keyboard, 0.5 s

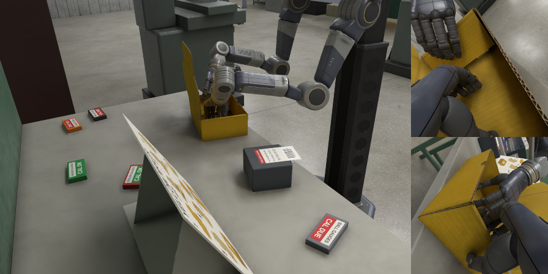R -16 532 1330, -46 85 -27, 25 -17 -95, 34, tips 16 25 124, 21 74 125, 4 74 125, -12 69 122, -28 72 109. L 20 563 1191, -2 100 0, 25 1 -97, 74, tips 15 -2 124, 21 -91 125, 4 -90 125, -13 -91 121, -27 -92 108. Base. Camera 1380, -3 46 89, 100 6 0

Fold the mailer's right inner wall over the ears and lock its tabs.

R> a5 f9 w4 i1 e2 j11 x26 thumb 0 10 -1 index 0 -8 0 middle 0 -6 0 ring 0 -4 0 little 0 -4 0 L> x3
